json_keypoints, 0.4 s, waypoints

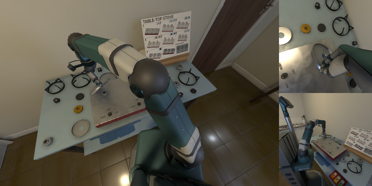R 332 463 192, -32 -51 -80, 42 68 -60, 0, tips 15 42 124, 21 51 126, 5 54 125. Base. Camera 9 183 658, 54 8 -84, 14 -99 0
{"arm": {"points": [370.2, 524.3, 287.6, 327.6, 456.1, 197.9, 336.1, 469.6, 185.9], "thumb": [14.7, 41.9, 123.5], "index": [21.2, 51.4, 125.6], "middle": [4.6, 53.8, 125.2]}, "base": [0.0, 0.0, 0.000]}

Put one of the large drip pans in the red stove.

{"arm": {"points": [325.7, 449.2, 264.2, 305.7, 417.9, 149.7, 316.1, 434.4, 145.1], "thumb": [19.6, 67.9, 111.5], "index": [19.0, 31.3, 115.6], "middle": [4.6, 42.8, 119.1]}}
